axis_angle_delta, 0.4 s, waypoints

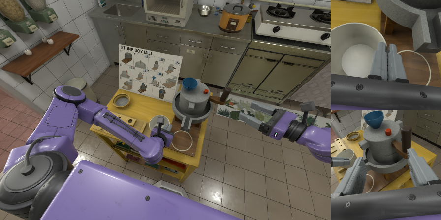R 477 -188 309, 51 80 -31, 84 -54 0, 70. L 411 101 122, 81 -7 -59, -11 -99 -4, 6. Base. Head 18 56. Camera 118 22 725, 53 17 -83, 31 -95 0

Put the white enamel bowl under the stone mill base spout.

right position: 0.0 0.0 0.0
left position: -3.2 -9.2 -3.6; rotation: 0.00 -0.01 -1.00 9.3; gripper: 0.0
base: 0.0 0.0 0.0
head: -0.1 0.0
